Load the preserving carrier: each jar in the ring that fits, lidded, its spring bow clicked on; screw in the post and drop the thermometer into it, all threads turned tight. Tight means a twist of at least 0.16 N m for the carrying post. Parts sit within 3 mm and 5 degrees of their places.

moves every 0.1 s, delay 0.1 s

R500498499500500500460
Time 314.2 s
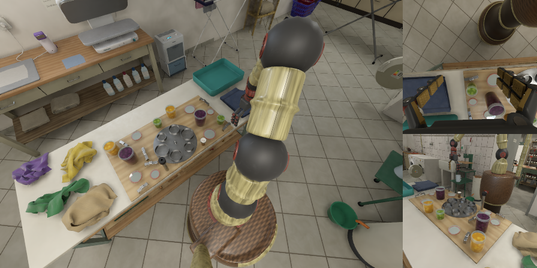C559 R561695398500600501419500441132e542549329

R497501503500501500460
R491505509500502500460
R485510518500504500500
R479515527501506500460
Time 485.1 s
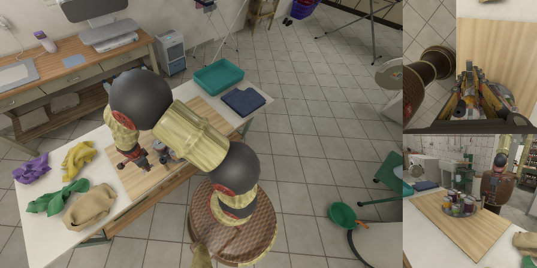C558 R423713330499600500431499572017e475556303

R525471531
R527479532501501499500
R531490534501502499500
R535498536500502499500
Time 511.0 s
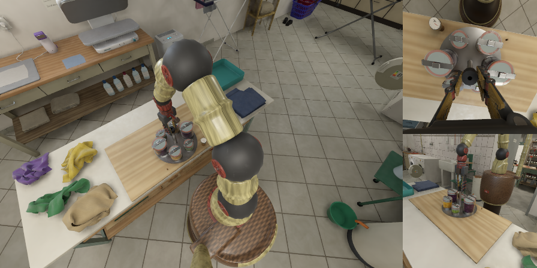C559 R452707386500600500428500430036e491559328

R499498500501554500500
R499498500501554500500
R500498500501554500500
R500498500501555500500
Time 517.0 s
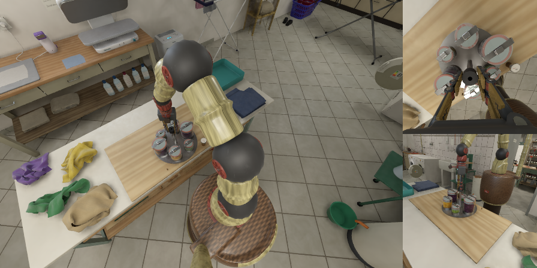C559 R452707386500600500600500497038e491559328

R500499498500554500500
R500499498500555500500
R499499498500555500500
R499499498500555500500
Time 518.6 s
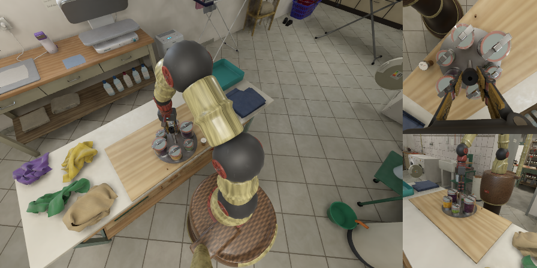C558 R452707386500600500401500513037e491560329

R500499501501554500500
R500499501501554500500
R500499501500554500500
R501499501500555500500
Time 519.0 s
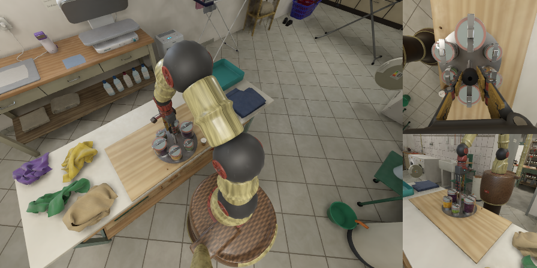C558 R452707386499600500441499581037e492559329

R501499500500555500500
R501499500500554500500
R501498500500554500500
R501498500500551500510
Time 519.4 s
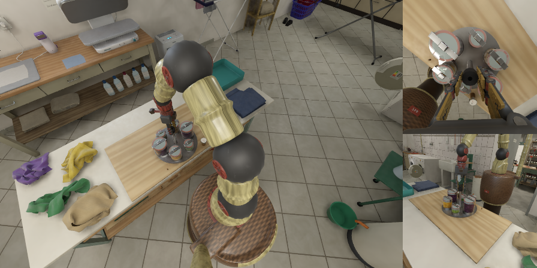C559 R452707386499600501519500598037e492559328

R501498499500535500500
R501498499500517500500
hold
R501498499500501500500
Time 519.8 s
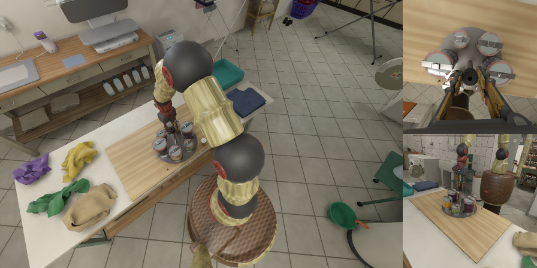C559 R452707386500600501566500575037e492559328

hold
hold
hold
hold
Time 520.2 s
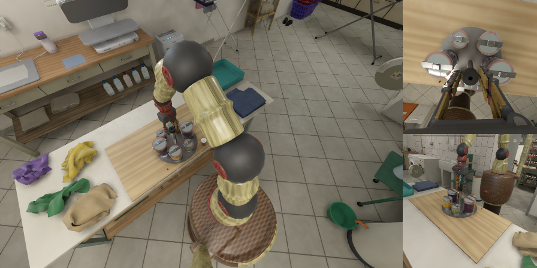C559 R452707386500600501567500574047e492559328

R501499500500489500500
R501499499500476500500
R501499499500463500500
R502498499500453500500
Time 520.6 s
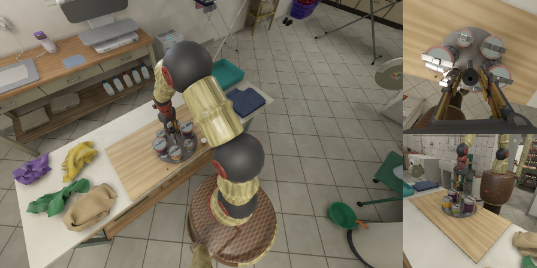C559 R452707386500600501539499592047e492559328

R502498500500448500500
R501498500500447500500
R501499500500447500500
R501499499500448500500
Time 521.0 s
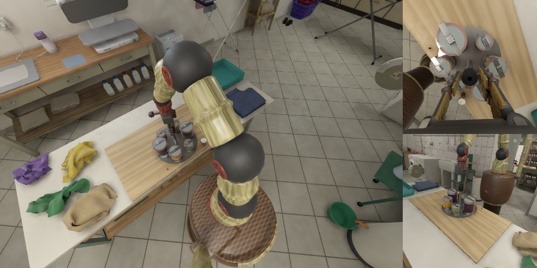C559 R452707386500600501471499596047e492559328

R502499499499448500500
R502498500499447500500
R501498500500447500500
R501498500500447501500
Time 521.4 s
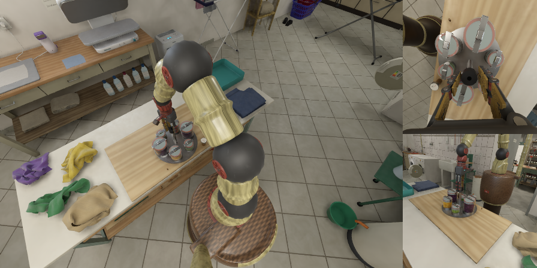C559 R452707386500600500412500547047e492560328

R501498499500447501500
R502499499500448500500
R502499499500448500500
R501499500500447500500
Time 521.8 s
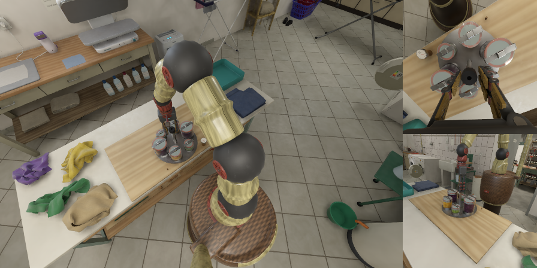C559 R452707386500600500405500470047e492559328

R501498500500447500500
R501498500500447500500
R501498500500448500500
R501499499500448500500
